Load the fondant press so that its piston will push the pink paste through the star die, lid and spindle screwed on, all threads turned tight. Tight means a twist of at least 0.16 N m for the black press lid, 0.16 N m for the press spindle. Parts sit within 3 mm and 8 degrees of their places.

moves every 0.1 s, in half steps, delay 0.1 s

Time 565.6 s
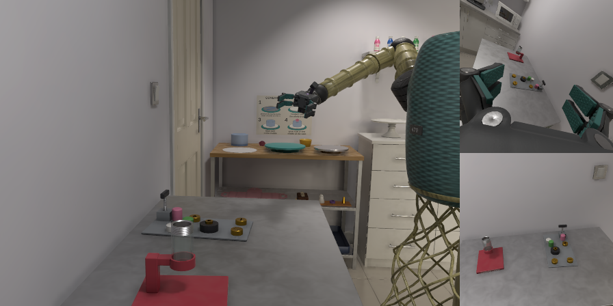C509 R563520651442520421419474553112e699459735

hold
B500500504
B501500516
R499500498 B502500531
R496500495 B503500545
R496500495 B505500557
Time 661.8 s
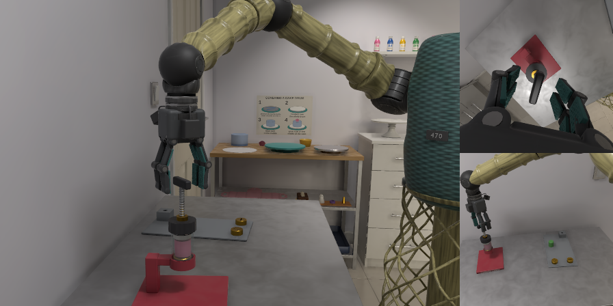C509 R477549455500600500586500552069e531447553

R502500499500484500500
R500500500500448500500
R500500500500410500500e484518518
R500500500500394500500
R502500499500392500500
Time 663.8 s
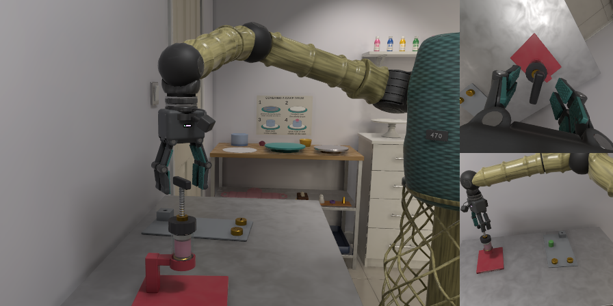C509 R477549455500600500414500449053e518468565

R502498499500506500460
R501498502500532500480
R501500502500572500500
R501500502500596500500
R501500502500604500500
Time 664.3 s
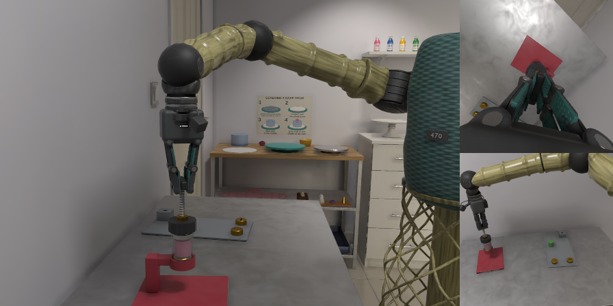C509 R477549454501600500400501492013e519466564

R501500502498606501500
R503500500498606501500
R503500500498606501500e513470487
R503500500498606501500
R503500500501606502500
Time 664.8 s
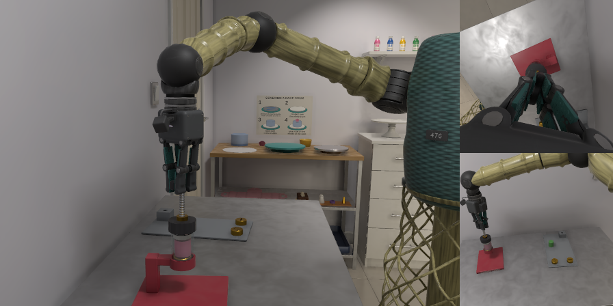C509 R477549455501600499447501585013e522459561

R503498500501606502500
R504498502500606503500
R503498500498604501500
R503498500498606501500
R504498499501608502500
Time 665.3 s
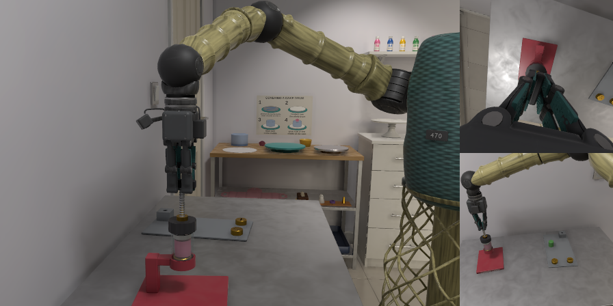C509 R477549455500600499534501594013e526453558

R504498499501606502500e526466472
R503498498501584502500
R503498498501560502540
R502498499500532500540
R502498499501512502540
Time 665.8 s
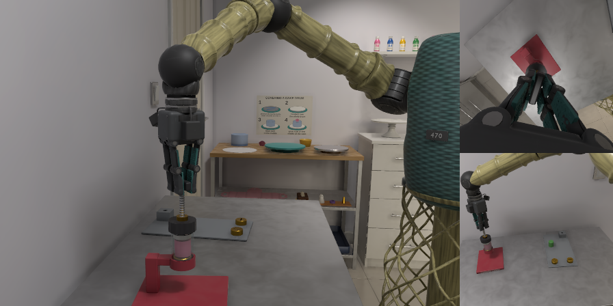C509 R478549455500600500586500552047e530447553

R500500500501498502535
R500500500500486500500
R500500500500452500500
R500500500500412500500
R501500502502394499500
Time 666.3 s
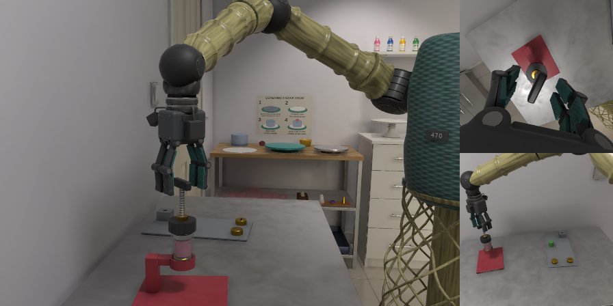C509 R478549455500600500553500585069e528450555

R500500500502392499500
R502500499500392500500
R502500499500394500500
R500498500502396499500
R500500500502396499500e489522511
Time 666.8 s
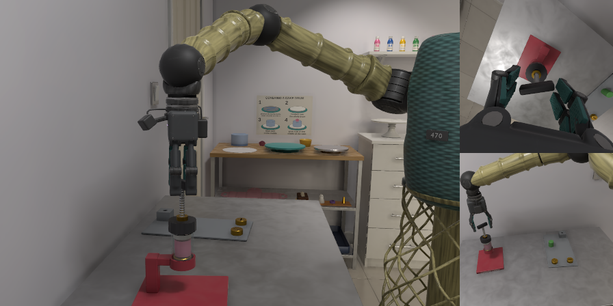C509 R477549455500600500466500594069e523458560

R502500499500396500500
R503500498499396498500
R500500500502396499500
R500500500502396499500
R502502499502396499500
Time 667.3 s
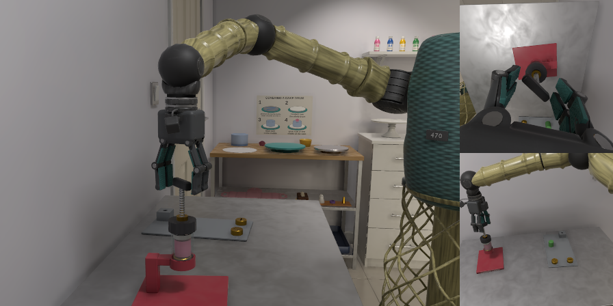C509 R477549455500600500403500522069e520464563

R503500500500396500500
R503498500500408500500
R500500500502432499500
R500500497500456500460
R502500499500480500460
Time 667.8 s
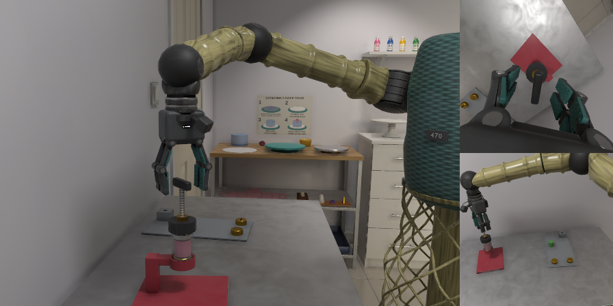C509 R477549455500600500413500451069e518469565

R503498500500494500460
R502498499500500500460
R502500499500500500478
hold
hold
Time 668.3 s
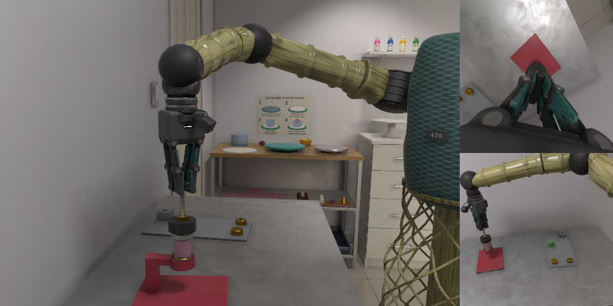C509 R477549455500600500414500448013e518469565

hold
R502500499500500500495
R502500499500500500504
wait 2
R500500500500506500500
R502500499500516500500e505488496
R502500499500550500500e511474491
R503500500500586500500
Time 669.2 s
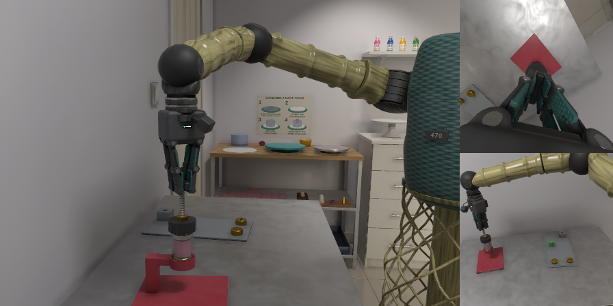C509 R477549455500600500406500465013e519466564

R501502502500602500500
R501500502498606501500
R501500502498606501500
R503500500500606500500e515470486
R503500500500606500500
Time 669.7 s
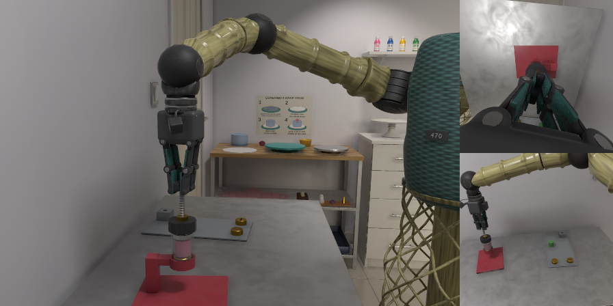C509 R477549455501600500413501550013e522460561

R503500500500604503500
R503500500500604503500
R503500500501606502500
R503500500500606500500
R503500500498608501500
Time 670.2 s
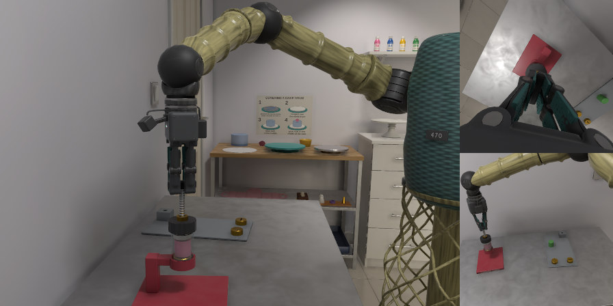C509 R477550455500600499505501600013e526453557

R503500500500610503500e526466475
R502500499501610502500
R502500499501596502500
R502500499501570502500
R502500499501540502540
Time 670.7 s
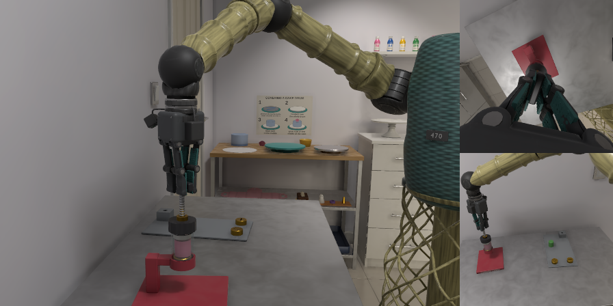C509 R477550455500600499579500562013e532446552

R502500499501518502540
R500498500501502502540
R500498500500494500532
R500500500500468500500
R500500500500426500500
